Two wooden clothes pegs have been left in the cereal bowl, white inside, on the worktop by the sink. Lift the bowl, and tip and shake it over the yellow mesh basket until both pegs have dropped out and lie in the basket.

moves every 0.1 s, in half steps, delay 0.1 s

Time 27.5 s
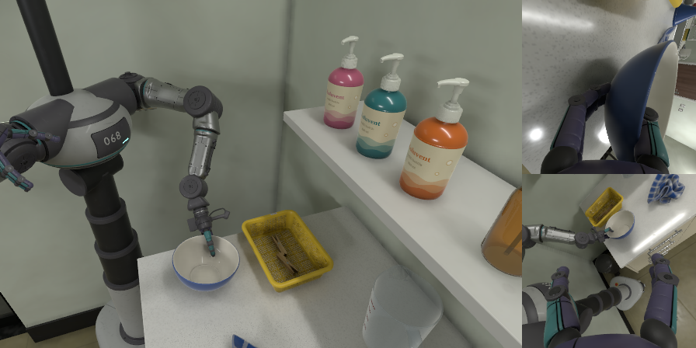C535 R404576365571568518489537408083t500450596i508549597m492549597e342589338 L469656385533565431514425436000t500505592i508498597m492495597e458590454

hold
hold
L500500500500500500500t500489494i500507497m500515492
Lt500501500i500501500m500501500
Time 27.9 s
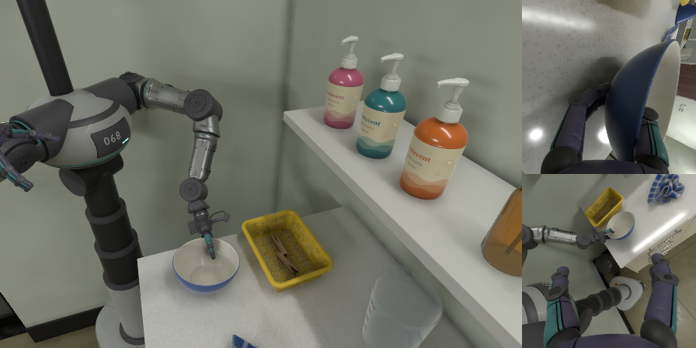C535 R404576365571568518489537408083t500450596i508549597m492549597e342589338 L470657385533565431514425436000t500505592i508498597m492495597e458590454

Li500499500m500499500
hold
Lt500500499i500498499m500500499
L500500502i500498500m500500499
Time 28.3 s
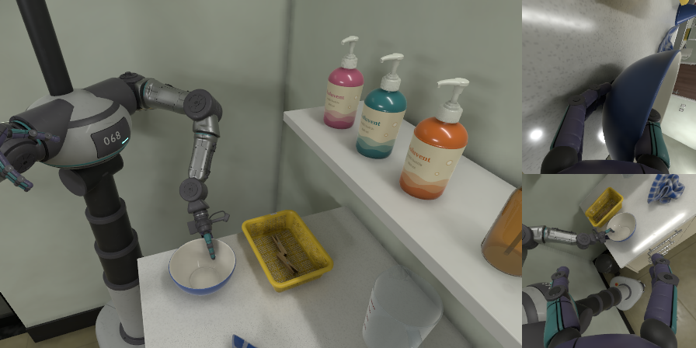C535 R403576365571568518489537408083t500450596i508549597m492549597e342589338 L469657385533565431514425436001t500507593i508497597m492493598e458590454

Lt500504500i500495500m500496499
Lt500511502i500489500m500489499
Lt500514503i500489501m500490500
Lt500514503i500491500m500494500
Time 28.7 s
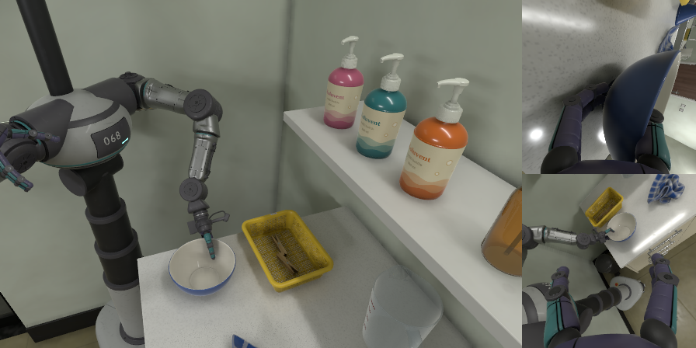C535 R403576365571568518489537408083t500450596i508549597m492549597e342589338 L469657385533565431514425436014t500514594i508490596m492487597e458590454

Lt500511502
Lt500507501i500498500
L501490504i500497500m500498500
L502474511t500498500
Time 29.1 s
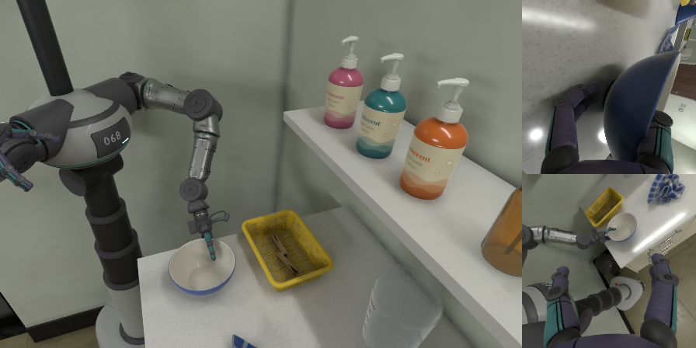C535 R404576365571568518489537408083t500450596i508549597m492549597e342589338 L469657385533565431514425436032t500527596i508484597m492484597e459590454

L504460515t500498500i500496500m500496500
L503448519t500497500
L505438519t500500499i500496500m500495500
L503428519t500499500
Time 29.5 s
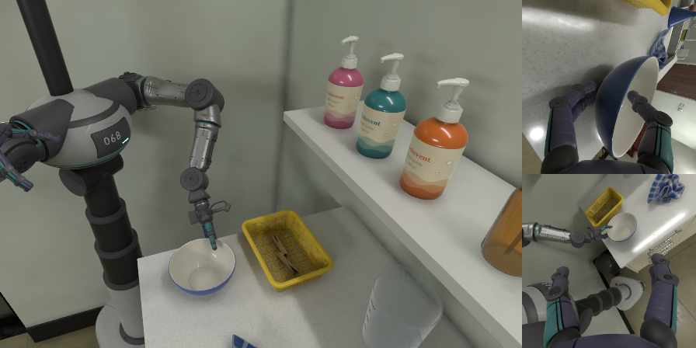C535 R404576365571568518489537408083t500450596i508549597m492549597e342589338 L470647388533565431514425436034t500525597i508480597m492479597e459580459

L504426515t500502500i500495500m500496500
L503432507t500501500
L500450502
L498476500
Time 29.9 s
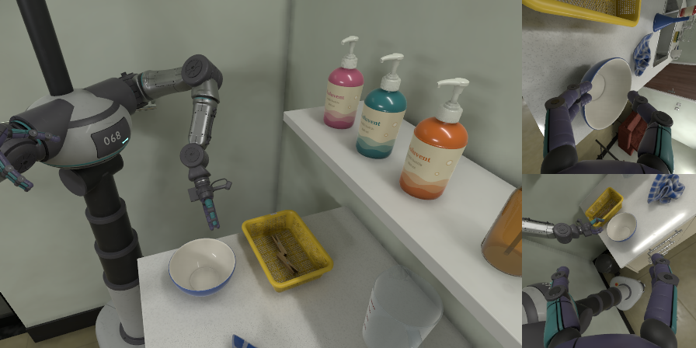C535 R403576365571568518489537408083t500450596i508549597m492549597e342589338 L471632391533565431514425436039t500526596i508476597m492476597e457567462

hold
hold
hold
hold
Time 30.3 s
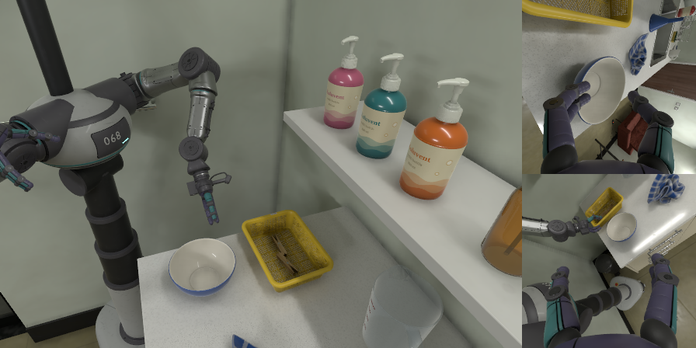C535 R404576365571568518489537408083t500450596i508549597m492549597e342589338 L471631391533565431514425436040t500526596i508475597m492475597e456566462

hold
hold
L500500500
hold
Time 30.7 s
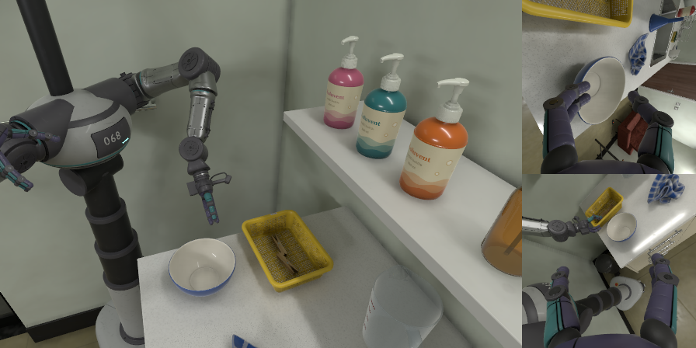C535 R403576365571568518489537408083t500450596i508549597m492549597e342589338 L471631391533565431514425436040t500526596i508475597m492475597e456566462

L500500500
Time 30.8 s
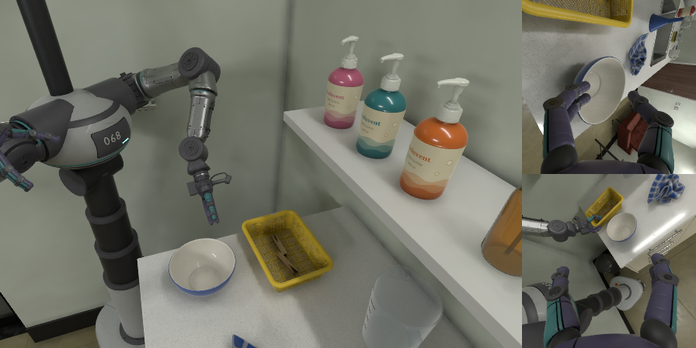C535 R403576365571568518489537408083t500450596i508549597m492549597e342589338 L471631391533565431514425436040t500526596i508475597m492475597e456566462

hold
hold
hold
hold
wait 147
done
